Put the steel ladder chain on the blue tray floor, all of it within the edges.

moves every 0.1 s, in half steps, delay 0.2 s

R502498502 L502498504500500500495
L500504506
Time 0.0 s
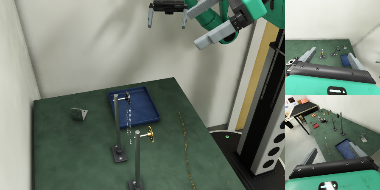C539 R523618488488548413402505517110e596655555 L525568385421561503500495600110e636573332

L495516510498502498481
L489536515495504494500
R500500504 L482558521493506489478
L476582528491508487500
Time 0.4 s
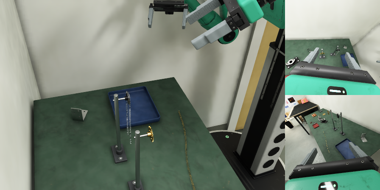C539 R523618488488548413402505517110e596655555 L524571386422563503501496600090e635574332

L471600534489510485476
L469610538487510483500
L469612540488510481483
L469612540488510481500
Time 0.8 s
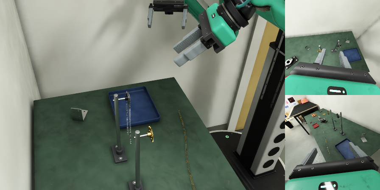C539 R523618488488548413402505517110e595655555 L518591392429571503508503600045e626583334

L469610538488510481494
L467604535489510483500
L466592527491508487500e455548534
L466574519493506491500
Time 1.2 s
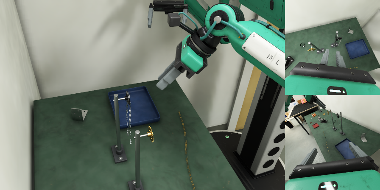C539 R523618488488548413402505517110e596655555 L510616400441580502517510598024e614595340

L471554512495504494500
L477532506
L486514503
L494504501
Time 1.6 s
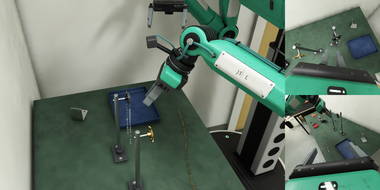C539 R523618488488548413402505517110e596655556 L503631403446584500522514597024e605603346

hold
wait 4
L502496502
hold
hold
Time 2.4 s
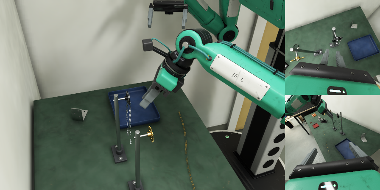C539 R523618488488548413402505517110e596655556 L501633403446584500521514597024e604604347

L500500502
L494508503
L484518503
L472530504500502500500
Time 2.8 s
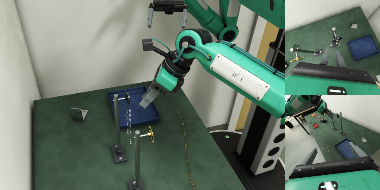C539 R523618488488548413402505517110e596655555 L501633403446584500521514597024e604604347

L466540503
L470538501
L478530502500500500500
L488522503
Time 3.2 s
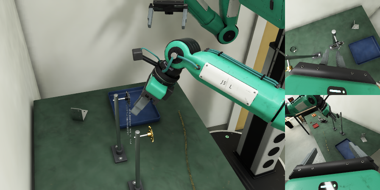C539 R522618488488548413402505517110e596655555 L494640403446584500522514596024e601606350

L494514501
hold
L500498502
L500498502500500500476
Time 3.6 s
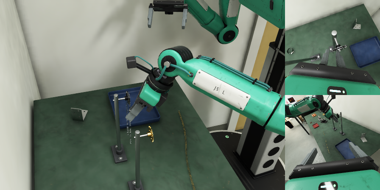C539 R523618488488548413402505517110e596655556 L491645403446584500522514596024e599608352

hold
hold
hold
hold
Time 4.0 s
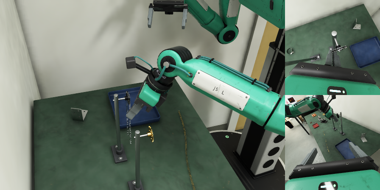C539 R523618488488548413402505517110e596655556 L491645403446584500522514596004e599609352

hold
hold
hold
L506496502
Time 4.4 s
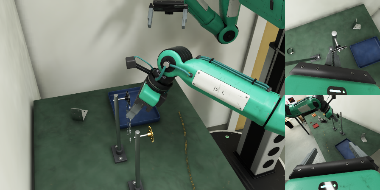C539 R523618488488548413402505517110e596655556 L491645403446584500522514596004e599609352

L508494503
L514490505
L517484507
L521478508
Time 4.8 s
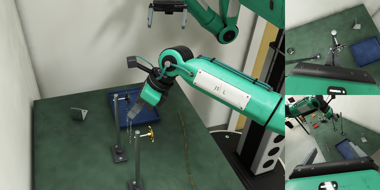C539 R523618488488548413402505517110e596655556 L492645403446584500522514596004e599608352

L523470510
L523462510
L521454514e498494496
L517448517
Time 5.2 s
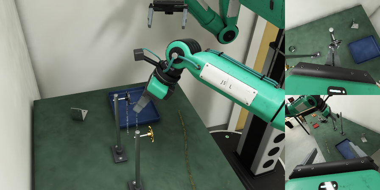C539 R523618488488548413402505517110e596655556 L497639405446584500522514597004e601607350

L512446519
L508446525
L505448535500502500500
L504456545500504500500
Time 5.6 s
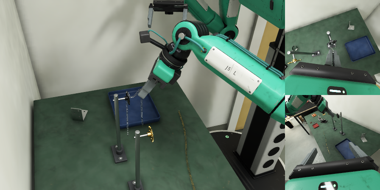C539 R523618488488548413402505517110e596655555 L500628408446584500522514597004e599605349

L505466555500508500500
L508480569500512500500
L511492579500516498500
L513500585500520498500e461518537
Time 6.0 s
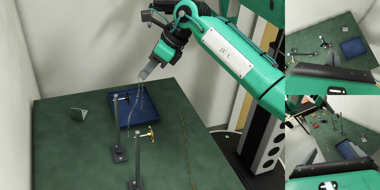C539 R523618488488548413402505517110e596655555 L500620417446584502525514596004e592603352

L513506589500524500500
L513512585500524500500
L512512575500522500500
L511510559500518500500
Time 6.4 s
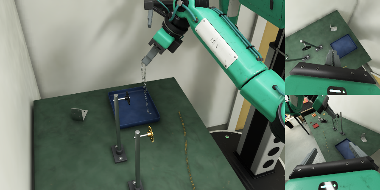C539 R523618488488548413402505517110e596655556 L503620435448585510540514591004e583606359

L510508547502514498500
L507504531502510498500
L504502518500506500500
L503500508
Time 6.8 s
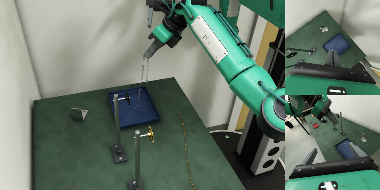C539 R523618488488548413402506517110e596655556 L505623449450585517552514584004e578608365

hold
hold
L502498500
hold
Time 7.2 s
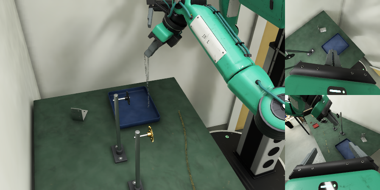C539 R523618488488548413402505517110e596655556 L505624451451585518554513583004e577608366

hold
hold
hold
hold
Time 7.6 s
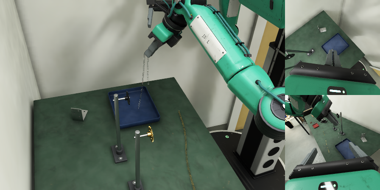C539 R523618488488548413402505517110e596655556 L505624451451585518554513583004e577608366

hold
hold
hold
hold
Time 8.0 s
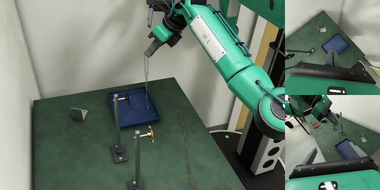C539 R523618488488548413402505517110e596655556 L505624451451585518554513583004e577608366

hold
hold
hold
hold
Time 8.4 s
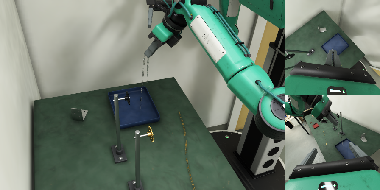C539 R523618488488548413402505517110e596655556 L505624451451585518554513583004e577608366

hold
hold
hold
hold
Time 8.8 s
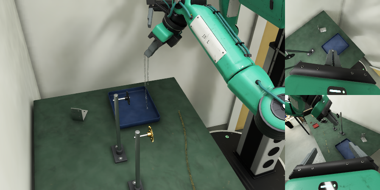C539 R523618488488548413402505517110e596655556 L505624451451585518554513583004e577608366

hold
hold
hold
hold
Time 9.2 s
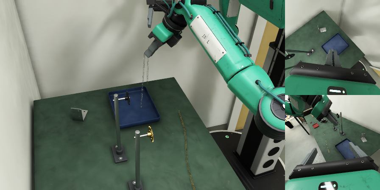C539 R523618488488548413402505517110e596655556 L505624451451585518554513583004e577608366

hold
hold
hold
hold
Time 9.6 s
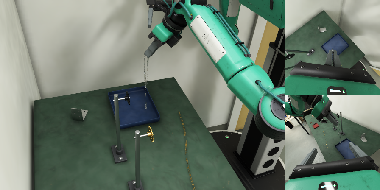C539 R523618488488548413402505517110e596655556 L505624451451585518554513583004e577608366

hold
hold
hold
hold
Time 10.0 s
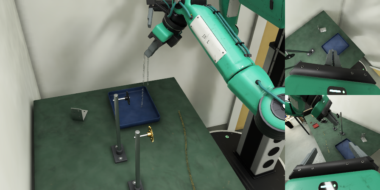C539 R523618488488548413402505517110e596655556 L505624451451585518554513583004e577608366

L502504500
L502512500
L500526502
L496538506e511522509
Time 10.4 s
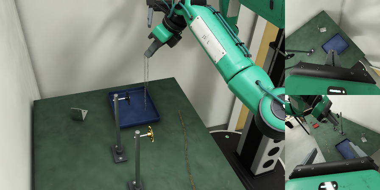C539 R523618488488548413402505517110e596655556 L505624451451585518554513583004e577608366

L489550509
L485558515
L478560518
L476562522
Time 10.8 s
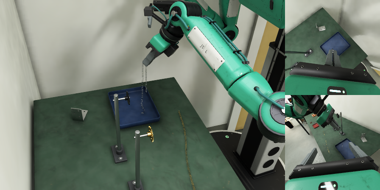C539 R523618488488548413402505517110e596655556 L503634452451585518554513583004e579612367

L474562524
L474562526e497528534
L474562524
L474560526e484510527
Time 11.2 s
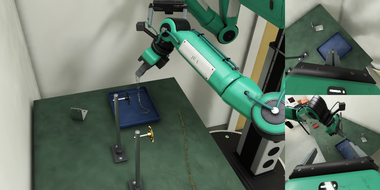C539 R522618488488548413402505517110e596655556 L497648457451585518554513583004e579617372

L474562526500498500500e474496520
L472562524
L472560524
L474560524
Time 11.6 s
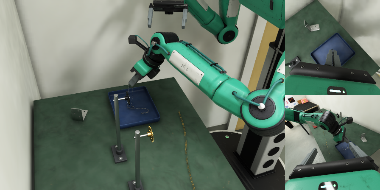C539 R523618489488548413402505517110e596655555 L490663463451585518554514583004e575620379

L476560524
L476560524e475496530
L478552522e474492526
L481540516
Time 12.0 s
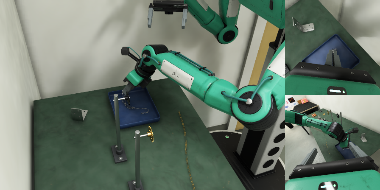C539 R523618489488548413402505517110e596655556 L484677468451585518554513583004e572623387

L489528511
L494516505
L498506502
hold
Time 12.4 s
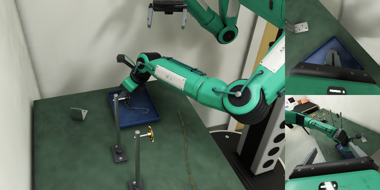C539 R522618489488548413402506517110e596655555 L480685471451585518554514583003e568623392

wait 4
L502498498
hold
hold
hold
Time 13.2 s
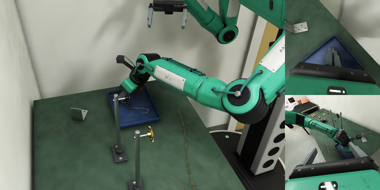C539 R522618489488548413402506517110e596655556 L479686471451585518554514583003e568623393

L502498500500500500524
hold
hold
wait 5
L502494500
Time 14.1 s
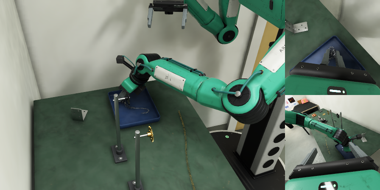C539 R522618489488548413402505517110e596655556 L479686471451585518554514583028e568623393

L502488500
L504474498500500500503
L504454498
L506432497500500502508
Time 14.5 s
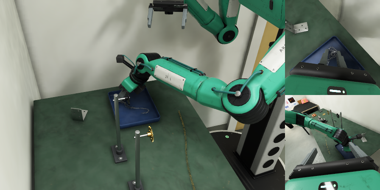C539 R522618489488548413402506517110e596655556 L479685471451585518554514583027e568623393

L510416495
L510406495500500500508
L510404497
L508420497500500498503e489476485
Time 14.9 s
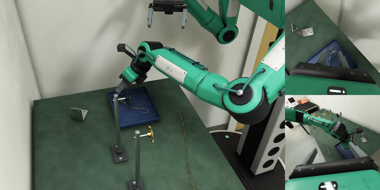C539 R522618489488548413402506517110e596655556 L481671471450585518553514583039e566618388

L508446499
L506468500500500500500
hold
hold
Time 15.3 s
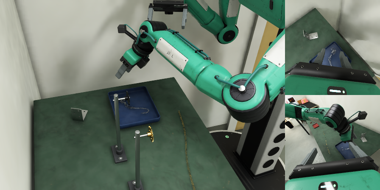C539 R522618489488548413402506517110e596655556 L483654470451585518554513583050e564613384

hold
L502498500
hold
hold
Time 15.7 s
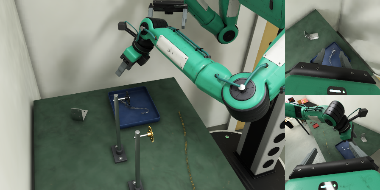C539 R522618489488548413402506517110e596655556 L483653470451585518553514583050e564612384

hold
hold
hold
hold
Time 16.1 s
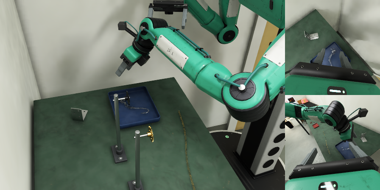C539 R522618489488548413402505517110e596655556 L483653470451585518553514583050e564612384

hold
hold
hold
hold
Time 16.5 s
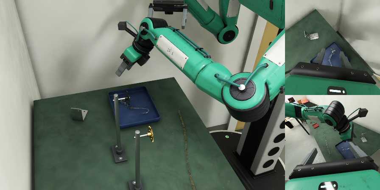C539 R522618489488548413402505517110e596655556 L483653470451585518553514583050e564612384

done
